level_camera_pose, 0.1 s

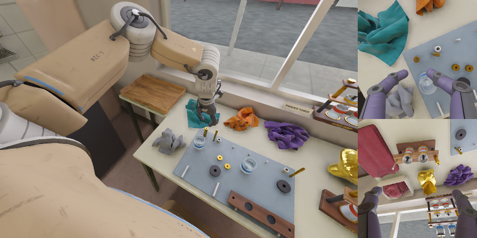R 602 256 20, 32 91 26, -63 0 77, 126, tips 0 -74 146, 0 74 147. L 127 479 416, 16 98 13, 62 0 -79, 33, tips 0 25 146, 0 -25 147. Base. Head 36 48. Camera 626, 0 74 67, 100 0 0
R651564255532591526437500577126t500500500i500500500 L532620354516598513562500421033t500500500i500500500 B500500500 E500500

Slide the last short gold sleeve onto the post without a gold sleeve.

L534627356517598511554500416032
